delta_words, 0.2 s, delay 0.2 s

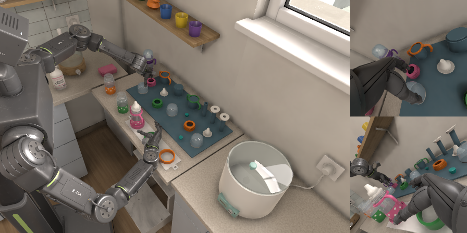R -82 956 846, -59 14 80, 81 0 59, 81, tips 13 -8 104, 18 88 105, 3 88 105, -10 88 102, -24 87 86. L -104 942 1181, 0 100 -1, -25 -1 -97, 69, tips 13 2 105, 20 -80 105, 6 -80 105, -8 -34 55, -18 -32 50. Base. Camera 1028, 4 72 69, 100 -5 0

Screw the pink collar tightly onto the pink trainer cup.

R right 0 tipaway 0t500499499i500500500m500500500l500500500 L right 11 down 28 away 66 ccw 20 open 1t500501500r500500500l501500499 B500500500
